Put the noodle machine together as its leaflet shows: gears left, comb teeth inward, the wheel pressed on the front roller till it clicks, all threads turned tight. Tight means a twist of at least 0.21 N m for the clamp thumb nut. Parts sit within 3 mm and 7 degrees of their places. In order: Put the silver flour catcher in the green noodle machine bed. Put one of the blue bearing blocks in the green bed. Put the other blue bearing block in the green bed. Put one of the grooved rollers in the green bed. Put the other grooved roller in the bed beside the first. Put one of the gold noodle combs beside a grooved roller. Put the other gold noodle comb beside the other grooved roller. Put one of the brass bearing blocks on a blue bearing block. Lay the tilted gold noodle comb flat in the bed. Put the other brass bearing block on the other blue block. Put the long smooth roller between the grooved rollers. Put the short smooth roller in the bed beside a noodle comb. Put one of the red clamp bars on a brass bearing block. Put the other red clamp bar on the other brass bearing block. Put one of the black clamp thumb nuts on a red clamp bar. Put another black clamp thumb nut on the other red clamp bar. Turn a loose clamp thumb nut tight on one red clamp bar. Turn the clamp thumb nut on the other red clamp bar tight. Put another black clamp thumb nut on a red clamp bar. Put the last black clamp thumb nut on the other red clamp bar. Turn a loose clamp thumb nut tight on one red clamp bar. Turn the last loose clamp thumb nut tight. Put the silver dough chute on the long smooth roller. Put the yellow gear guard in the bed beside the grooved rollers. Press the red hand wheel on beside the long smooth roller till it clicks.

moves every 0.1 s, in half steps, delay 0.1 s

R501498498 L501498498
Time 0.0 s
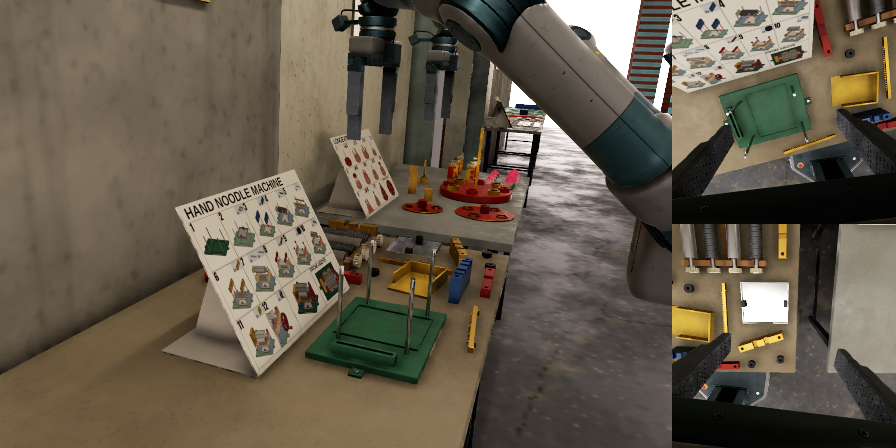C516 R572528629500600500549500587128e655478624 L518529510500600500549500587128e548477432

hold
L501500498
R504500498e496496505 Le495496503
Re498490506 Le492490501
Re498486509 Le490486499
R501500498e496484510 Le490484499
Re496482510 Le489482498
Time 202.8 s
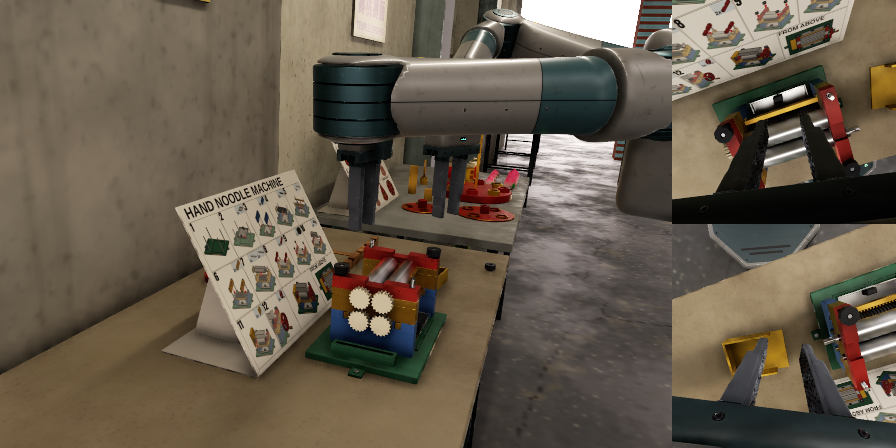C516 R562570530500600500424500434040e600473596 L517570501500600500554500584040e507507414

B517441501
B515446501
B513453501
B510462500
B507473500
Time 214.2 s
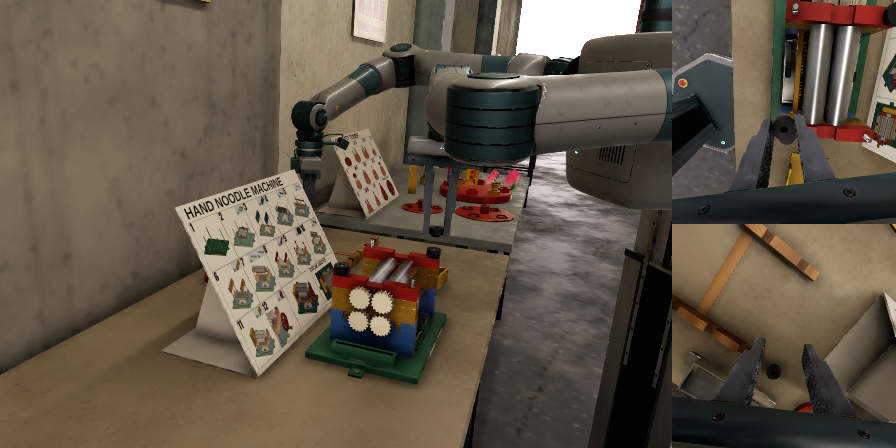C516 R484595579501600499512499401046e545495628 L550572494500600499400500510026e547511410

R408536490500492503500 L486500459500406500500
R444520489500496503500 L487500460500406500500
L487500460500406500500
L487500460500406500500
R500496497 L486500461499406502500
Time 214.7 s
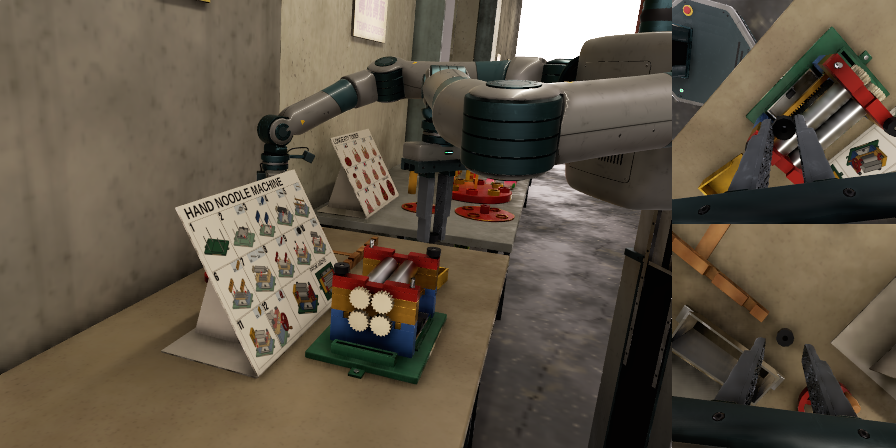C516 R466603578501600500518499402046e536503615 L546572485500600500418500442026e551513401

L484500460499406502500
L484502460499406502500e517502465
R503498497 L484502460500406500500e519500463
L486500459500406500500
L486500459500406500500
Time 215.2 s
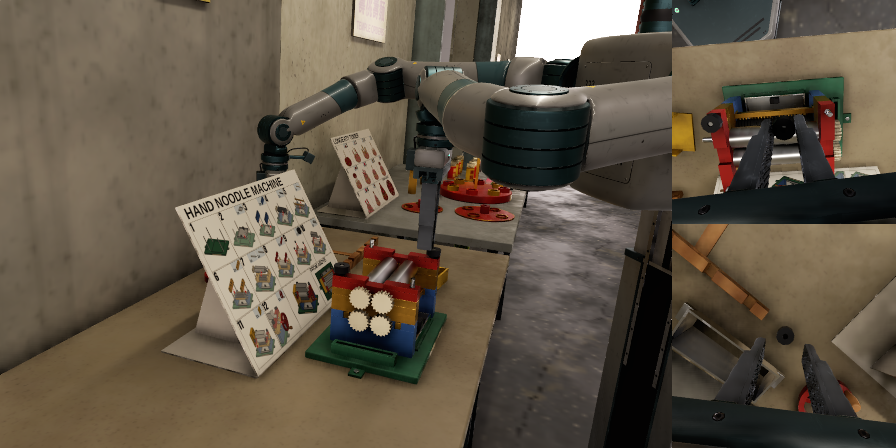C516 R466603578500600500518500402046e536503615 L543573477500600500477500403026e555514394

L486500459500406500500
L484502460500406500500
L484500460500406500500
L486504464499406502500
L489508467499406502500
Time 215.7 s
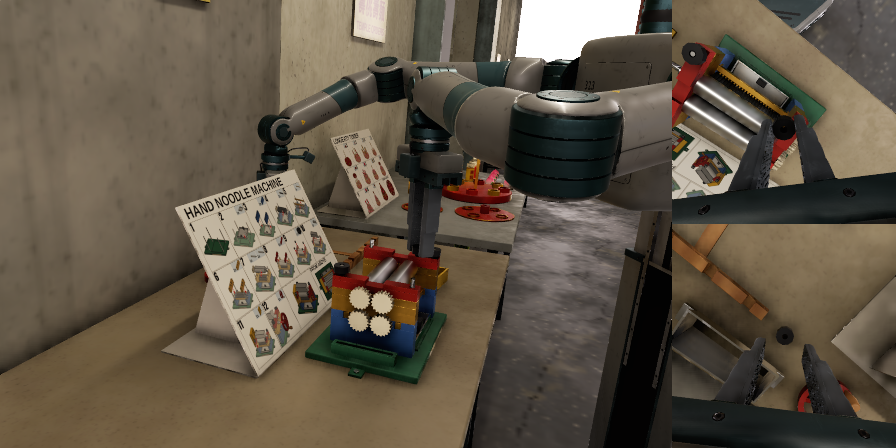C516 R466603578500600500518500402046e536503615 L539573468501600500546500411026e559515387

L491514474500406500500
L494518479500408500500
L496522486500420500500
L499522492500436500500e507516495
L501514496500460500500e503510500
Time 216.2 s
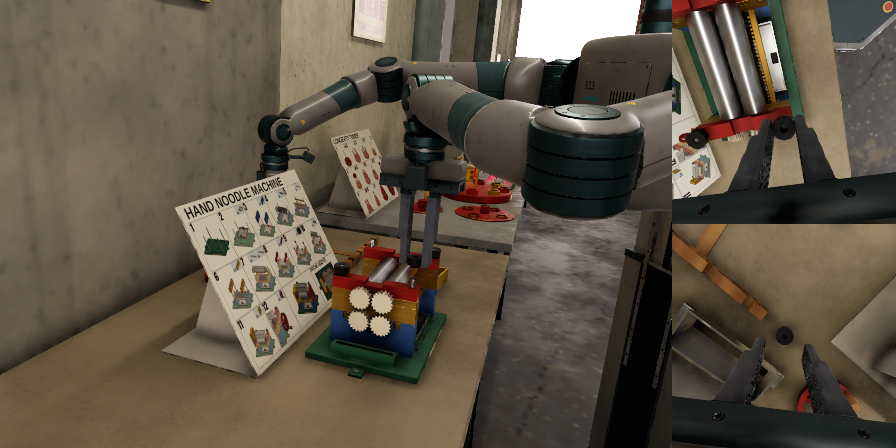C516 R466603578500600500518500402046e536503615 L536576463500600500592500461026e562519383

L501504498500480500500e501502498
L503500500
hold
hold
R504530498500496500500
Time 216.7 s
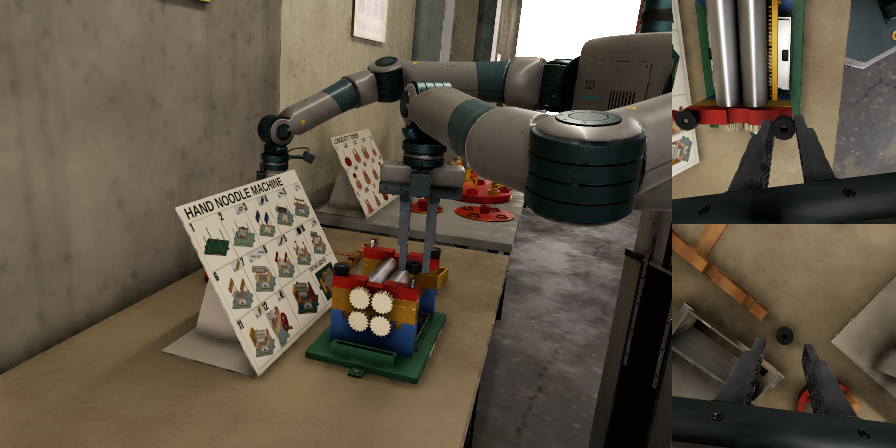C516 R466603578500600500518500402046e536503615 L536578463500600500598500479026e563520383

R504562498502492501500
R504586498e488548471
R503584497502496501500
R503556500
R504526498
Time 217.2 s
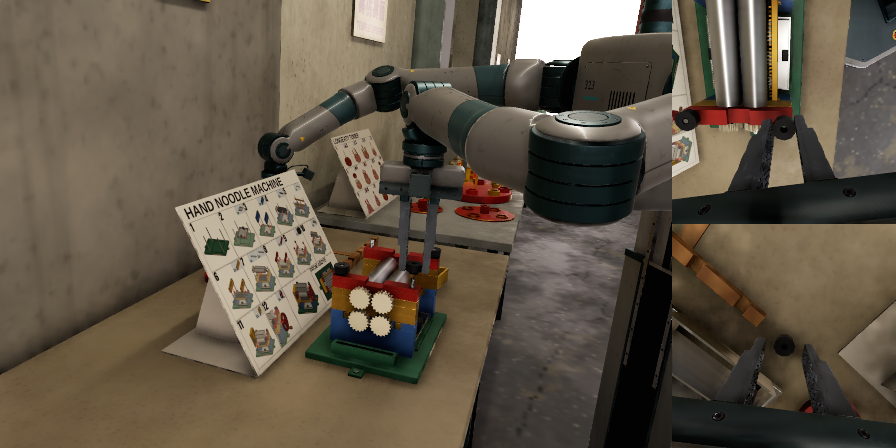C516 R466616578500600500521500402046e535509612 L536578463500600500598500479026e563520383

hold
hold
hold
R501498498500500500460
R501498498500500500460
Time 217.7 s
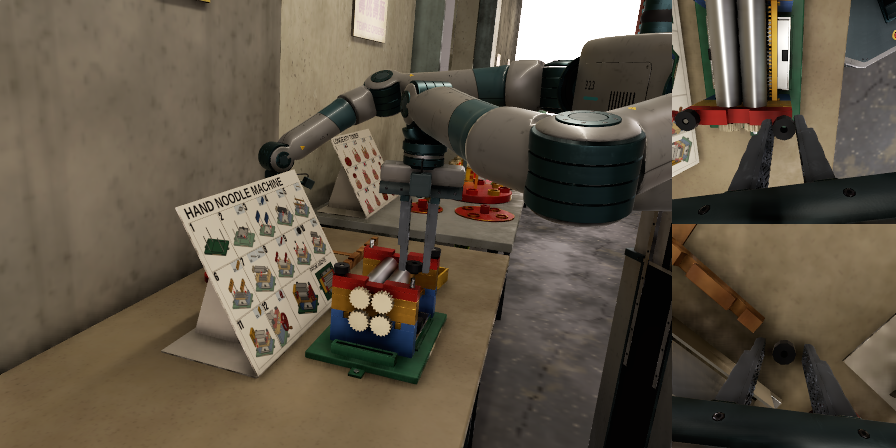C516 R466619578500600500521500402046e535512611 L536578463500600500598500479026e563520383

R503496500500500500463
R503496500
R503492500500498500500
R504468498500488500500
R504438498500474500500
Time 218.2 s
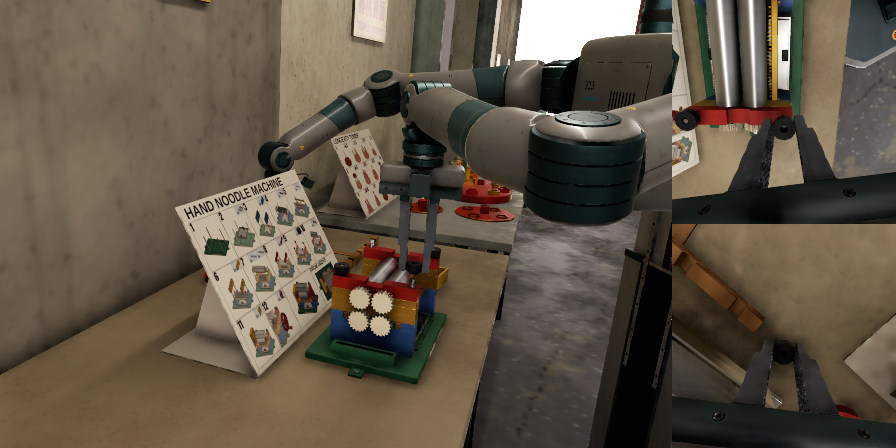C516 R466619578500600500522500402025e535512611 L536578463501600500598500479026e563520383

R510410495500448500500
R521396491500426500500
R539396486500410500500
R557402480501406498500
R576414473500404497500e525448538
